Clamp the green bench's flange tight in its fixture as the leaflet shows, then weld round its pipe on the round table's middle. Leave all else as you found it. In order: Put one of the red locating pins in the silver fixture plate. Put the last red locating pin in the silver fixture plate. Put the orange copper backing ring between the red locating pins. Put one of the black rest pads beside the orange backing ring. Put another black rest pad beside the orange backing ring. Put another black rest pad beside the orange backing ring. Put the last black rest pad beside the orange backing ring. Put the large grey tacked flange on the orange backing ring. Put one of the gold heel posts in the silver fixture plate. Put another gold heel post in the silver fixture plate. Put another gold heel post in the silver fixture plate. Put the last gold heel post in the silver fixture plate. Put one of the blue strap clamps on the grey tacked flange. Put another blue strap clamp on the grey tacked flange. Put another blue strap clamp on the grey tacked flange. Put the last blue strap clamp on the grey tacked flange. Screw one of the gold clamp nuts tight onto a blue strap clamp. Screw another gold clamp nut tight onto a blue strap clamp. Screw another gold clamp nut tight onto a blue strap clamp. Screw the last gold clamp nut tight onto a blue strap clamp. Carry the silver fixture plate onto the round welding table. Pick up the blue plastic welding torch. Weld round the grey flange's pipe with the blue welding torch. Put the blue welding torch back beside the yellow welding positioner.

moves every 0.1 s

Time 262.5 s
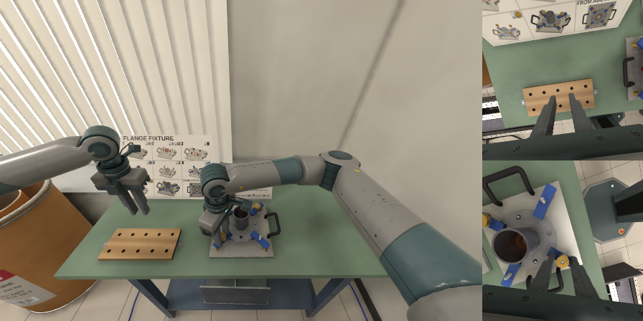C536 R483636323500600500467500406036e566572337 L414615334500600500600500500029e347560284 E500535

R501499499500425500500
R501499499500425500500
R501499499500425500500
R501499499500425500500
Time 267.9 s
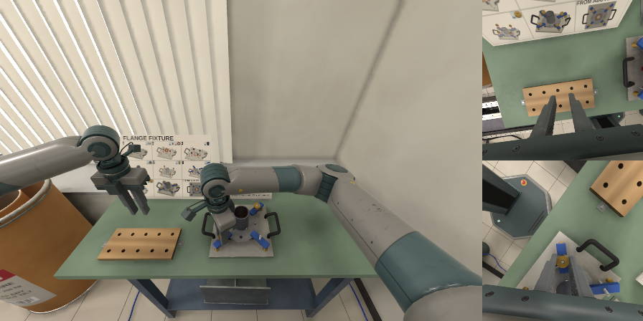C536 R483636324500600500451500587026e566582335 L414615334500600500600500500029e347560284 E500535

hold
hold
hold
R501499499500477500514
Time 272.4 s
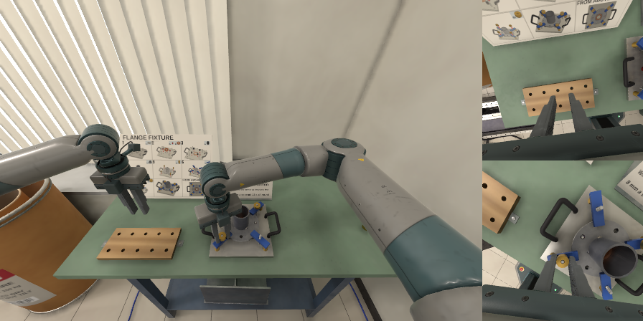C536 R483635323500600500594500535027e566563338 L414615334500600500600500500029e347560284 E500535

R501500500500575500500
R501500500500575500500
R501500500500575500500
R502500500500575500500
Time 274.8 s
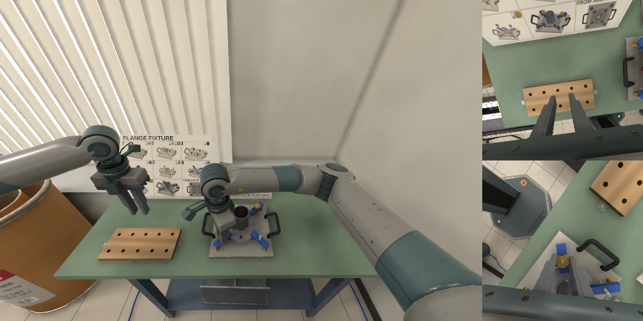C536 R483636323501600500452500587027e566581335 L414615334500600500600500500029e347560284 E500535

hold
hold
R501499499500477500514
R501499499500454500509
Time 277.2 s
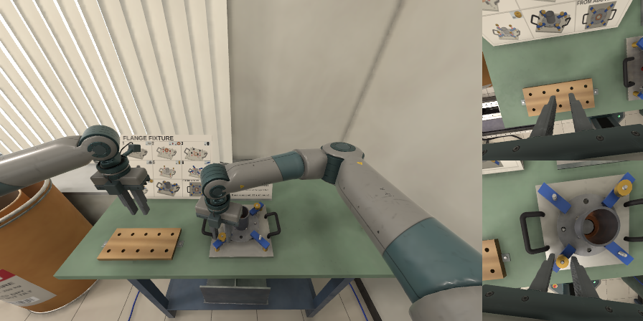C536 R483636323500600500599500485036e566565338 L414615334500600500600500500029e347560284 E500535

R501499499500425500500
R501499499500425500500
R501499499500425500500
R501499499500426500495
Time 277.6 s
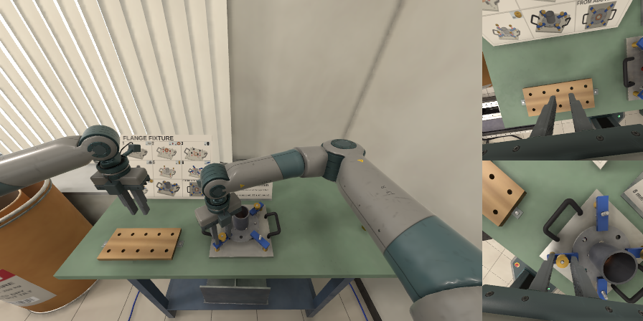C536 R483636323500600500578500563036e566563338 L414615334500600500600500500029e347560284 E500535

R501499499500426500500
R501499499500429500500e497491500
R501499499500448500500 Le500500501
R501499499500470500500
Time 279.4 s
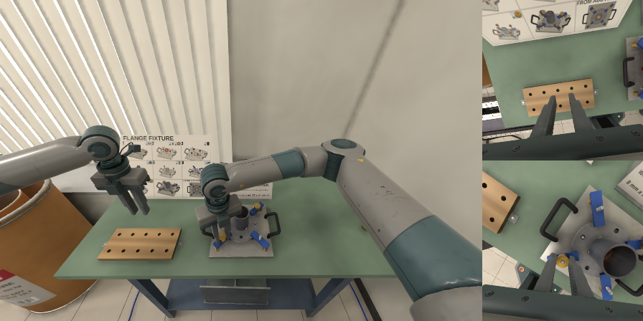C536 R483636323500600500594500535026e566563338 L414615334500600500600500500029e347560284 E500535

R501499500500574500500
R501499500500574500500
R501499500500575500500
R501499500500575500500
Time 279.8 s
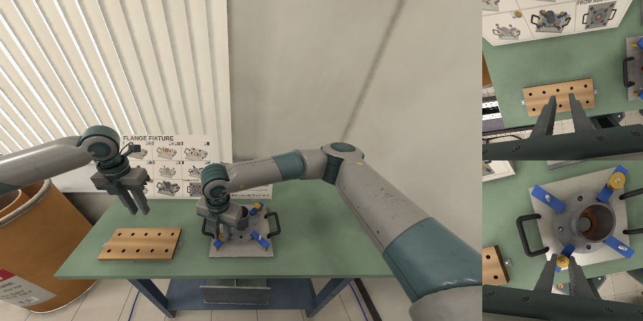C536 R483636323500600500590500456026e567566338 L414615334500600500600500500029e347560284 E500535

R502499500500575500500
R502499499500575500500
R502499499500575500500
R502499499500575500500
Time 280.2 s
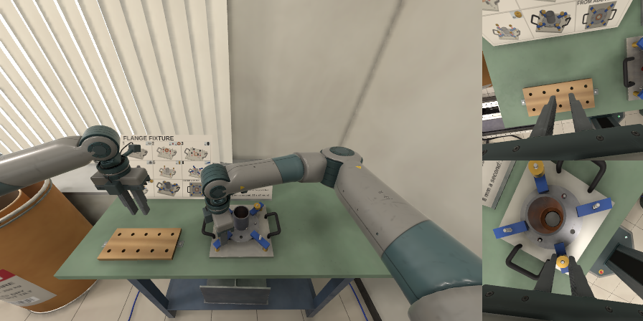C536 R483636323500600500528500404026e567569337 L414615334500600500600500500029e347560284 E500535

R502499499500575500500
R502499499500575500500e499508499
R502499499500575500500
R502499499500575500500
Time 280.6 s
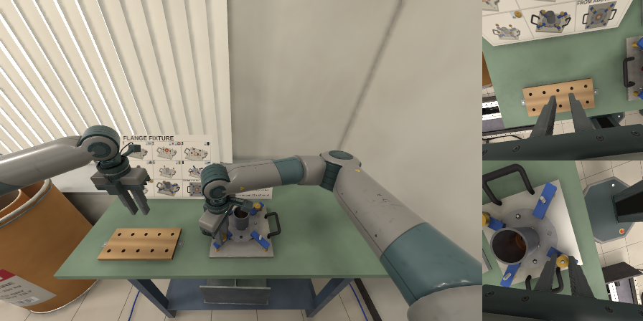C536 R483636323500600500449500414026e567572337 L414615334500600500600500500029e347560284 E500535

R502499499500575500500
R502499499500575500500
R502499499500575500500
R502499499500575500500
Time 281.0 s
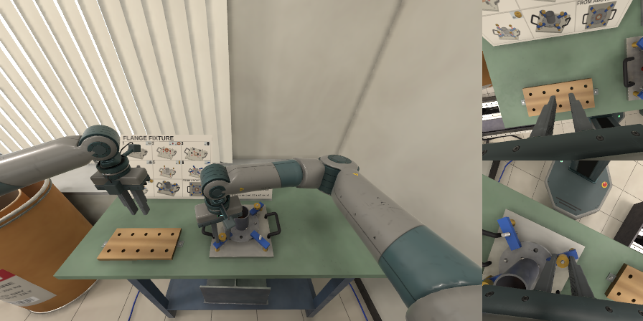C536 R483636323500600500402500479026e566575336 L414615334500600500600500500029e347560284 E500535

R501499499500575500500
R501499499500574500500
R501499499500574500500
R501499499500571500500
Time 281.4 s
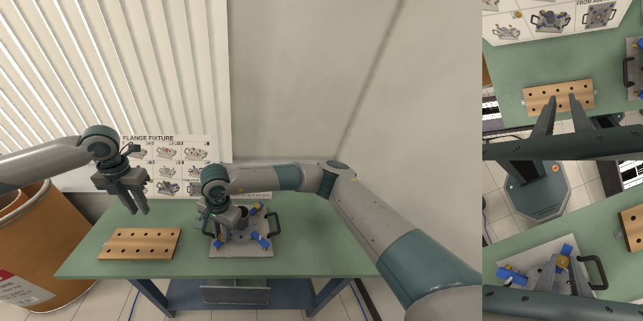C536 R483636324500600500418500557026e566580336 L414615334500600500600500500029e347560284 E500535

R501499499500552500500
R501499499500530500500
hold
hold
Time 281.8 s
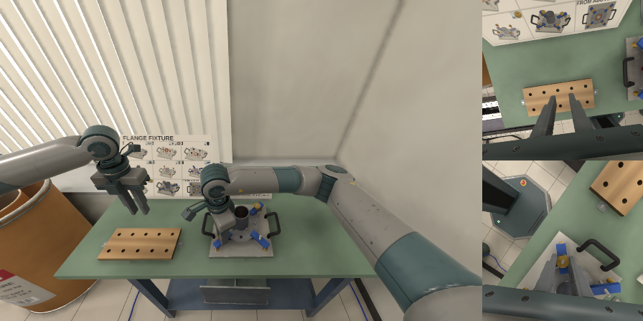C536 R483636323500600500452500587026e566583335 L414615334500600500600500500029e347560284 E500535

hold
hold
R501499499500477500515
R501499499500454500510e502488503
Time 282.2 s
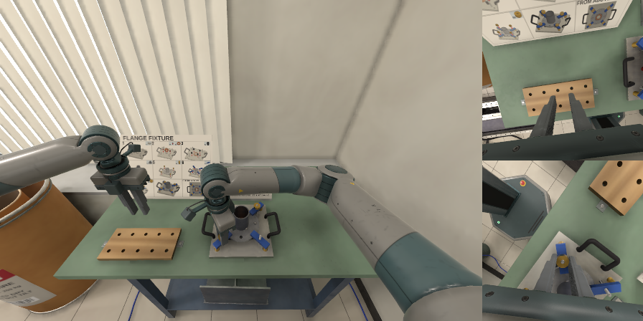C536 R483636323500600500449500586034e565582335 L414615334500600500600500500029e347560284 E500535

R501499499500435500500
R501499499500428500500
R501499498500426500500
R501499499500426500500
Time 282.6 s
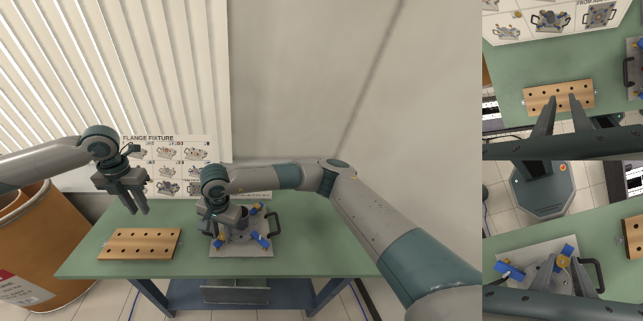C536 R483636323501600500404500529036e566577336 L414615334500600500600500500029e347560284 E500535

R501499499500426500500
R501499499500426500500
R501499499499425500500
R501499499499425500500
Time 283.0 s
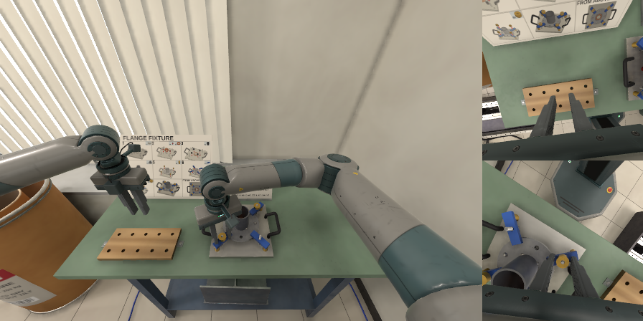C536 R483636323501600500413501450036e566574337 L414615334500600500600500500029e347560284 E500535

R501499499499425500500
R501499499500425501500
R501499499500425501500
R501499499500425501500
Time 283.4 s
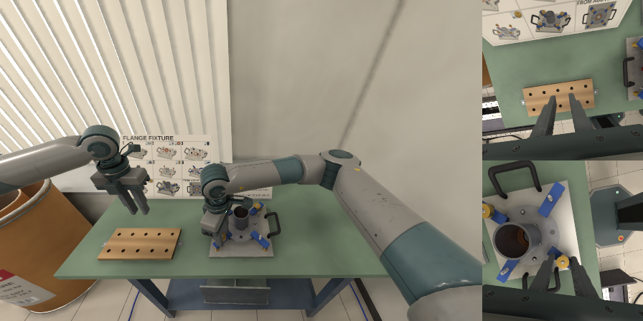C536 R483636323500600500478500402036e567570337 L414615334500600500600500500029e347560284 E500535

R501499499500426500500
R501499499500426500500
R501499499500425500500
R501499499500425500500
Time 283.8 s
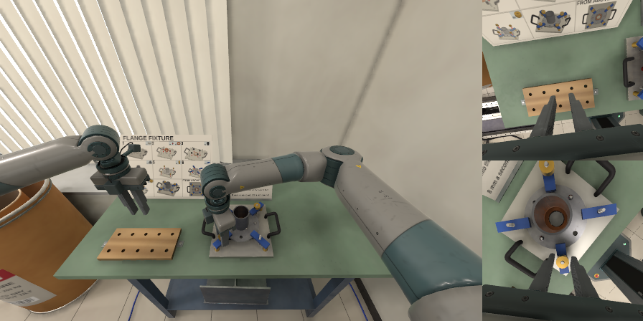C536 R483636323500600500556500417036e567567338 L414615334500600500600500500029e347560284 E500535

R501499499500425500500
R501499499500425500500
R501499499500425500500e500489501
R501499499500425500500
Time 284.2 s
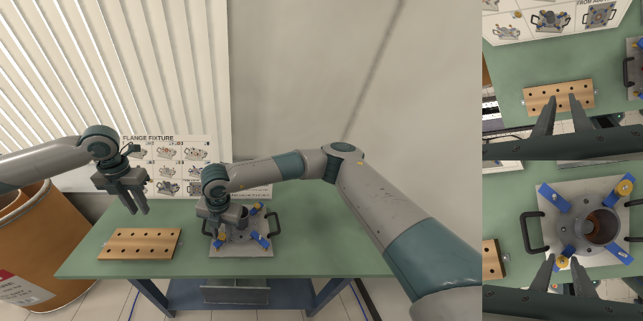C536 R483636323500600500599500485036e567565338 L414615334500600500600500500029e347560284 E500535

R501499499500426500500
R501499499500426500500
R501499499500426500500
R501499499500425500495
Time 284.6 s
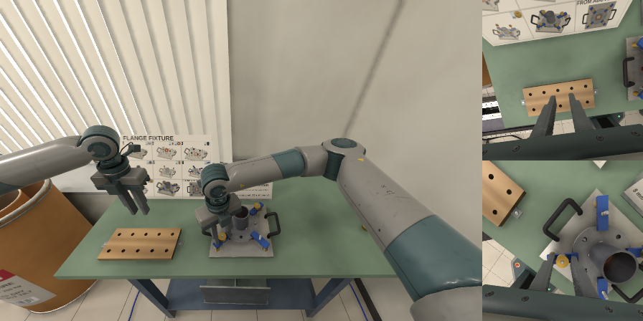C536 R483636323500600500578500562036e566562338 L414615334500600500600500500029e347560284 E500535

R501499499500425500500
R501499499500429500500
R501499499500448500500
R501499499500470500500
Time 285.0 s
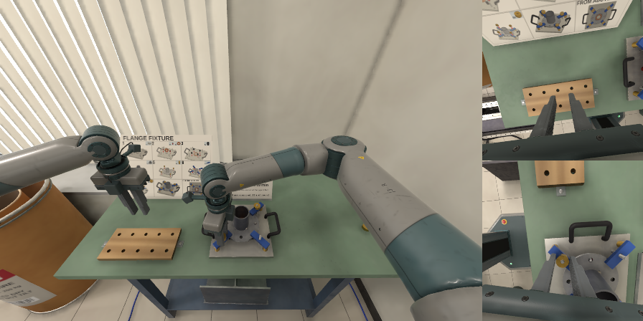C536 R483636323500600500513500599031e566560338 L414615334500600500600500500029e347560284 E500535

hold
hold
hold
hold
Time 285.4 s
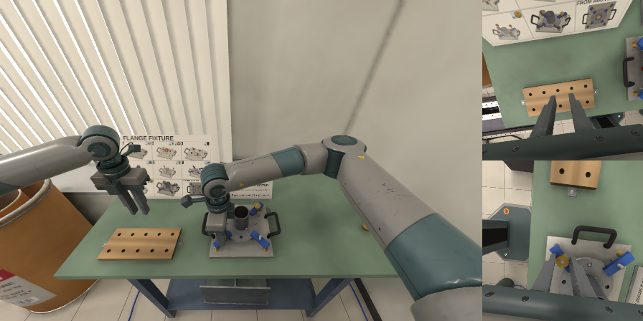C536 R483636323500600499502501600031e566560338 L414615334500600500600500500029e347560284 E500535

R501499499501523500485
R501500499501546500500
R501500499500565500500
R501500499500571500500
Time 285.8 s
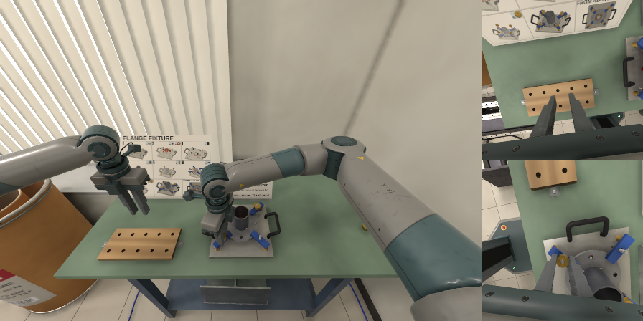C536 R483636323500600500538500592025e566561338 L414615334500600500600500500029e347560284 E500535

R501500499500573500500
R501499499500574500500e501504500
R501499500500574500500
R501499500500574500500
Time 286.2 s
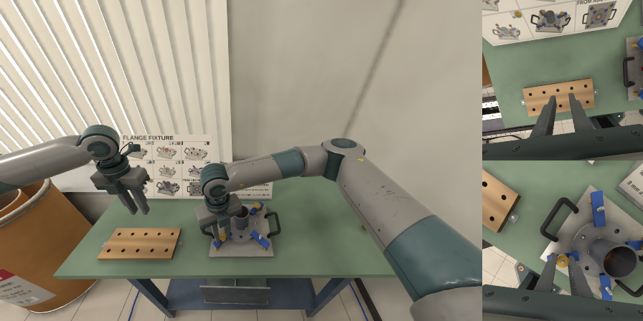C536 R483636323500600500593500536025e566562338 L414615334500600500600500500029e347560284 E500535

R501499500500574500500
R501499500500575500500
R501499500500575500500
R502499500500571500500
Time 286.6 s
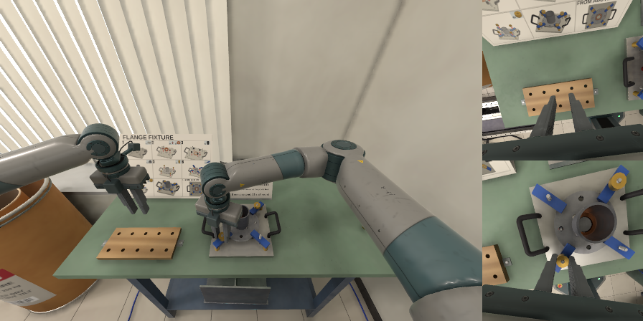C536 R483635323500600500590500457025e567564338 L414614334500600500600500500029e347559284 E500535

R502499500500552500500
hold
hold
hold
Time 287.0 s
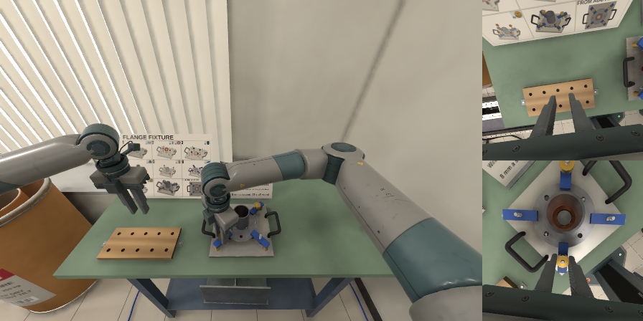C536 R483635323499600500563500422025e567565338 L414614334500600500600500500029e347559284 E500535

hold
hold
R502499500501515499500
R502499500500530499500
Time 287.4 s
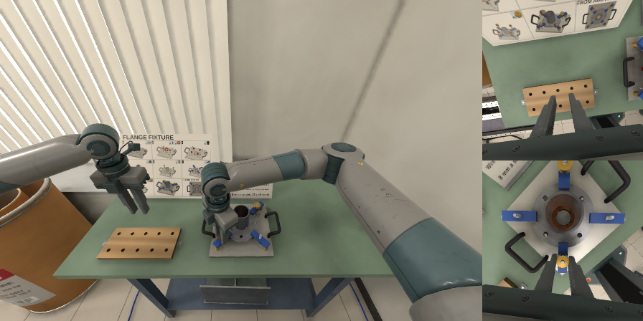C536 R483635323499600500560500420025e567565338 L414614334500600500600500500029e347559284 E500535

R502499500500542499500
R502499499500546500500
R502499499500547500500
R502499499500546500500
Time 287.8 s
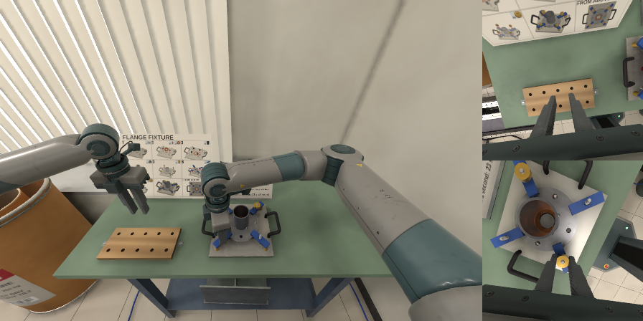C536 R483635323499600500518500402025e567567338 L414614334500600500600500500029e347559284 E500535

R501499499500500500500
hold
hold
hold
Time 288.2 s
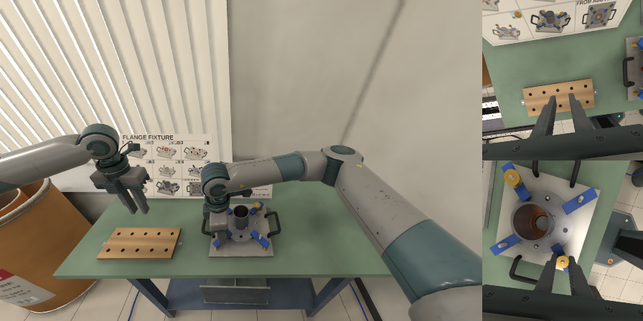C536 R483635323500600500515500401025e567567338 L414614334500600500600500500029e347559284 E500535

hold
hold
R501499499500518500500
R501499499500538500500
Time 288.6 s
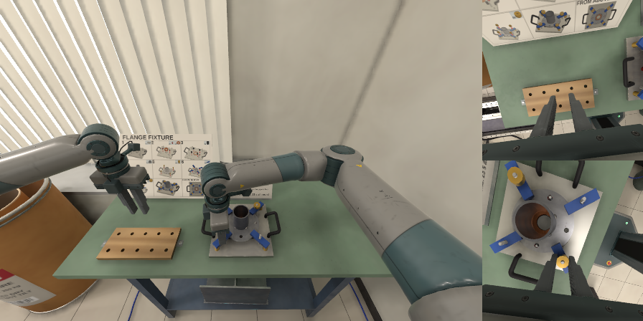C536 R483635323500600500515500401025e567567338 L414614334500600500600500500029e347559284 E500535

R501499499500555500500
R501499499500559500500
R501499499500550500500
R501499499501538500500
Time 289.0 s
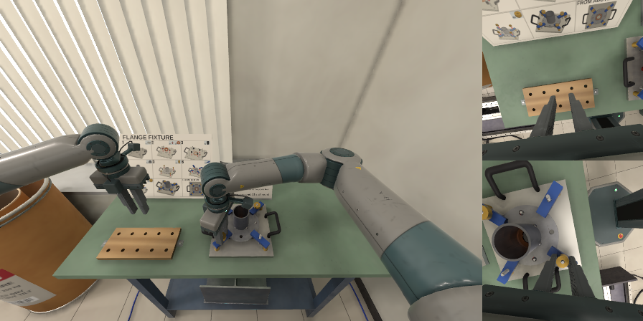C536 R483635323499600500460500409028e567570337 L414614334500600500600500500029e347559284 E500535

R501499499501523500500
R501499499500512500507
hold
hold
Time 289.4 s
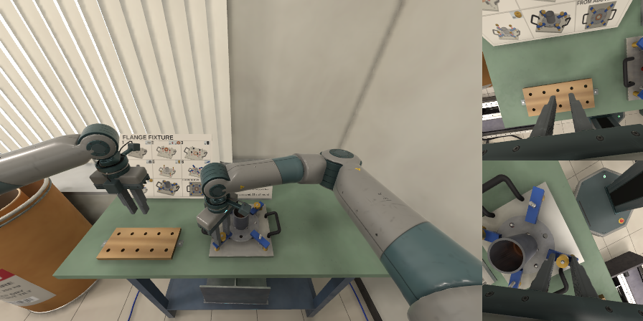C536 R483635323500600500442500418035e567570337 L414614334500600500600500500029e347559284 E500535

hold
R501498499
R501490499501498500500
R501480499501496500500
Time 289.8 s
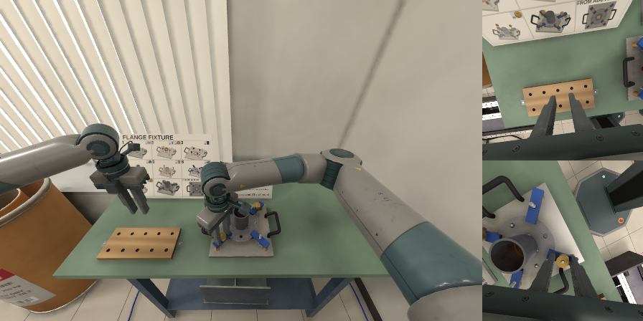C536 R483634323500600500443500418035e567570337 L414614334500600500600500500029e347559284 E500535

R505468499500489500500
R510462500500484500500
R519461501500479500500
R526465502500476500500
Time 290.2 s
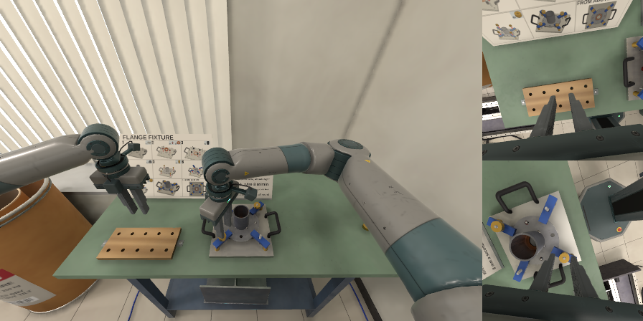C536 R486623324499600500458500409035e569563338 L414614334500600500600500500029e347559284 E500535

R536474503500475500500
R545482504500475500500
R553490505500475500500
R559495505500475500503
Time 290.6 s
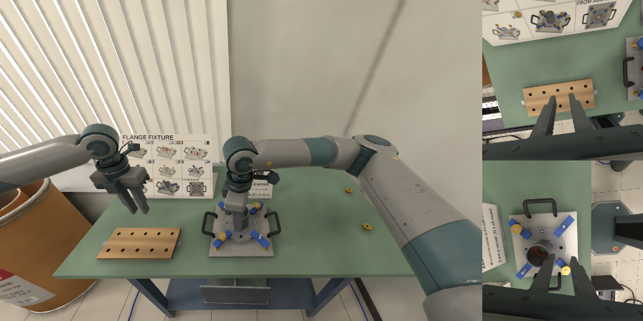C536 R500617326499600501484500401037e582559336 L414614334500600500600500500029e347559284 E500535

R561498506500475500500
R562499506500475499500
R562499506500475499500e559500476
R562499506500475499500e561499472
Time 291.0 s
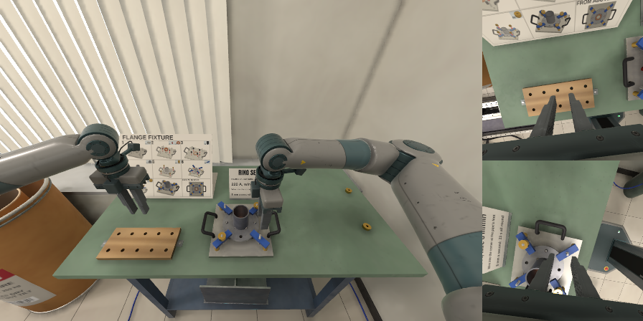C536 R519617328499600500512501401038e601559330 L414614334500600500600500500029e347559284 E500535

R562499506500476499500
R562499506500476500500
R563500505500475499500
R563500506500475499500
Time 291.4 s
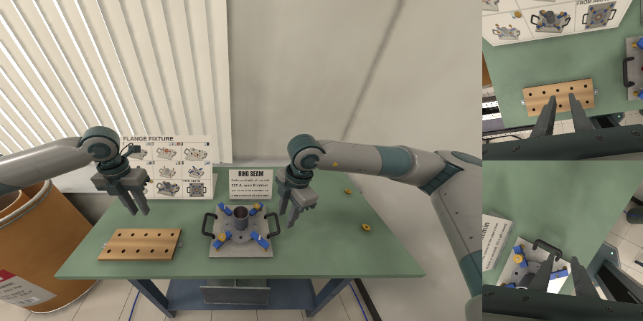C536 R538619330499600500538501408038e620561319 L414616334500600500600500500029e346560284 E500535

R563500506500475499500
R562500506500475500503
R562499506500475500500
R562499506500475500500
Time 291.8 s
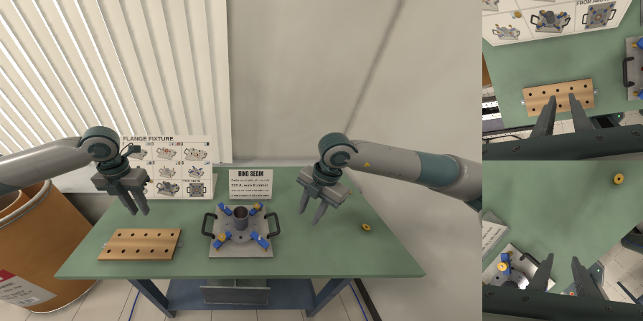C536 R558619333499600500562501422041e636561306 L413616334500600500600500500029e346560284 E500535

R562499506500475499500
R562500506500475499500
R562499506500475499500
R562499506500475499500
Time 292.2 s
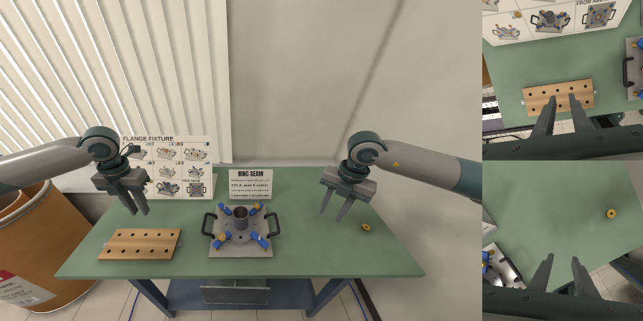C536 R577619335499600499581501441041e648561291 L413616335500600500600500500029e346560284 E500535

R562499506501475499500
R562499506501475499500
R562499506501475499500
R561499506500475499503
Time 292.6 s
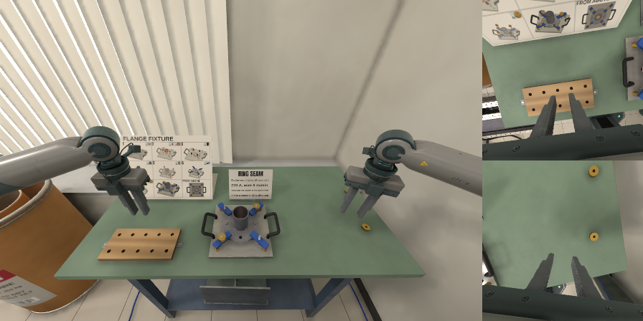C536 R597619337499600500594501466041e656561278 L413616335500600500600500500029e346560284 E500535

R559502506500475499500
R555505505500475500500
R550514504500476500500
R544523504501478500500
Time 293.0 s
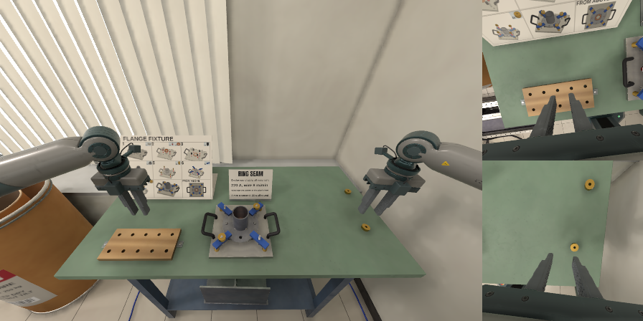C536 R614621340499600499600501492044e660560269 L413616335500600500600500500029e346560284 E500535

R535536503501485499500
R527545502
R516543501
R508535500
